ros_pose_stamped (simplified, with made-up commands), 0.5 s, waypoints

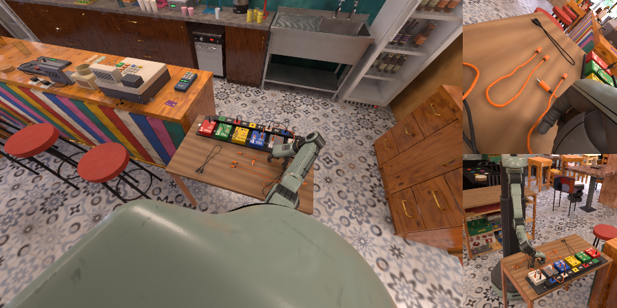R 621 114 18, 5 2 -100, -38 92 0, 39, tips 21 14 148, 21 92 149, 8 53 85, -13 49 77. Base. Head 38 57. Camera 83 41 817, 44 34 -83, 61 -79 0
pose: {position: {x: 0.6209, y: 0.1138, z: 0.0184}, orientation: {x: -0.196, y: 0.980, z: 0.004, w: 0.027}}
gripper: {position: 0.0393}
thumb: {thumb_x: 0.0212, thumb_y: 0.0139, thumb_z: 0.1482}
index: {index_x: 0.0206, index_y: 0.0920, index_z: 0.1491}
middle: {middle_x: 0.0081, middle_y: 0.0526, middle_z: 0.0850}
ring: {ring_x: -0.0134, ring_y: 0.0495, ring_z: 0.0765}
base: {forward: 0.0000, left: 0.0000, turn_left: 0.000}
head: {pan: 0.655, tilt: 0.988}

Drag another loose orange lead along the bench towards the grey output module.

pose: {position: {x: 0.6205, y: 0.1151, z: 0.0192}, orientation: {x: -0.196, y: 0.980, z: 0.003, w: 0.025}}
gripper: {position: 0.0481}
thumb: {thumb_x: 0.0198, thumb_y: 0.0119, thumb_z: 0.1497}
index: {index_x: 0.0201, index_y: 0.0981, index_z: 0.1505}
middle: {middle_x: 0.0081, middle_y: 0.0525, middle_z: 0.0868}
ring: {ring_x: -0.0133, ring_y: 0.0484, ring_z: 0.0771}
head: {pan: 0.653, tilt: 0.988}
